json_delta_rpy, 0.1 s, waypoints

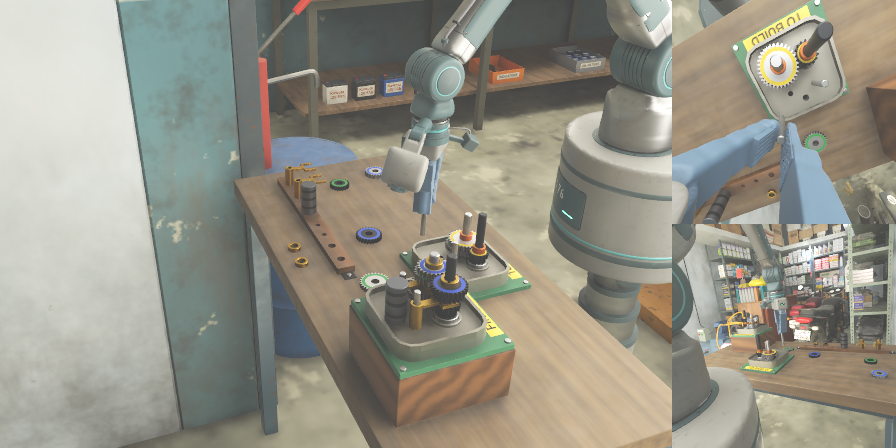R 538 191 930, 1 0 -100, 49 87 1, 8. Base. Camera 846 1301 1567, -11 -85 -51, -99 13 0

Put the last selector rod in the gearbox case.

{"arm": {"position": {"x": -15.5, "y": 14.2, "z": -9.1}, "rotation": {"roll": 0.2, "pitch": 0.4, "yaw": 1.7}, "grip": 0.00}, "base": {"forward": 0.2, "left": 0.1, "turn_left": 0.0}}
